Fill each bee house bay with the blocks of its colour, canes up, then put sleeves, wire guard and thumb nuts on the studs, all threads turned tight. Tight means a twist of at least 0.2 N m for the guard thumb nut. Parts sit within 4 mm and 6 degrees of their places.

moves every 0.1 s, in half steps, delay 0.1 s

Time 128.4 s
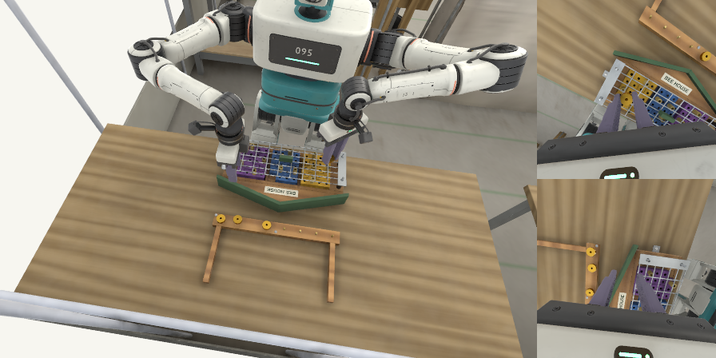C560 R483688361500600501509499600045e427629414 L559686379499600499417499444025e630602381

R509556396498444500500 L560512544502454498500
R506570410496452499500 L540518529502468498500
R505570434496464499500 L520520513
R503560458496476501500 L505520505500496500500
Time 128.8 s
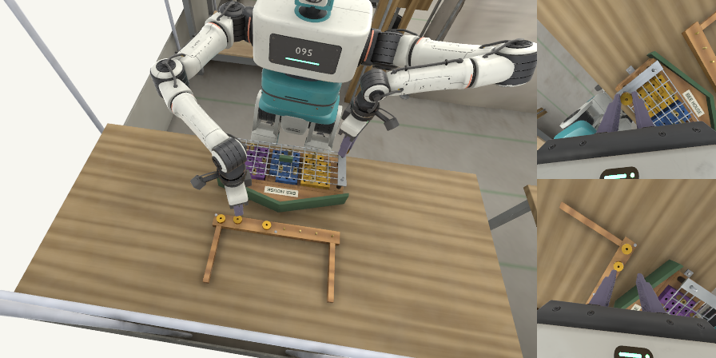C560 R485703340500600501467499595045e444636402 L571690388500600500438500422025e644605390

R502542478 L500512500
R499524492498496500500 L500504500
R500510498
hold
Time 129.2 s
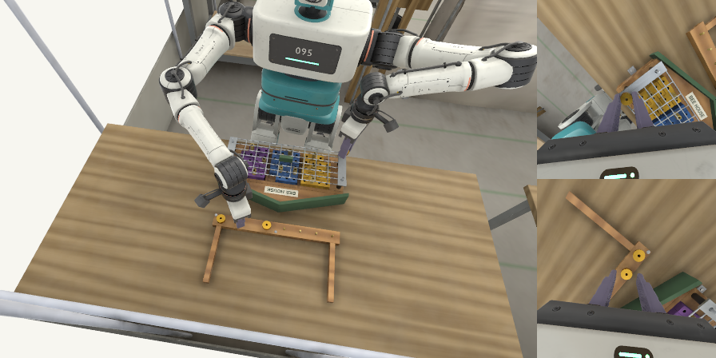C560 R486709337500600500462500593045e447639401 L571691388500600500438500422025e644606389

hold
R500500500
R500502500500502500497
R500506502 L500504500
R498512502 L500506498500500498500
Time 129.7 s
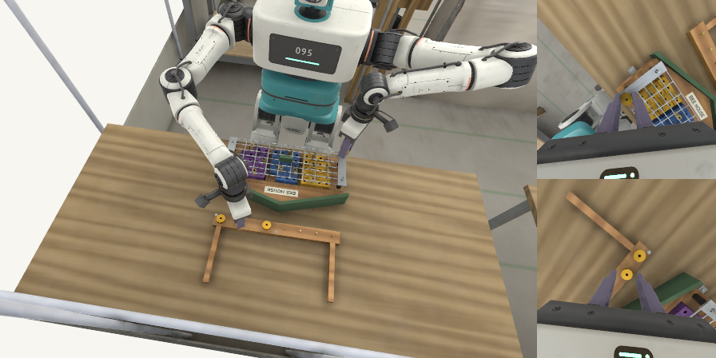C560 R486709337500600500463500593045e447640401 L571691388500600500438500422025e644606389

R498516500 L500510498
R498520500 L500512500
R500518500 L500514500
R500514500498500500460 L500514500
